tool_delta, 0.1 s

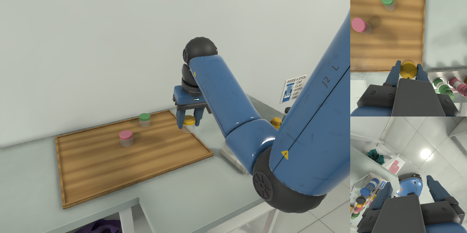R 665 270 692, 0 100 0, 97 0 -24, 94. L 42 358 578, -8 97 24, 96 0 29, 42. Base. Camera 475, 0 51 86, 100 -1 0

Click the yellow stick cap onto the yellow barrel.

R500500500 L494553489497500512496 B500500500
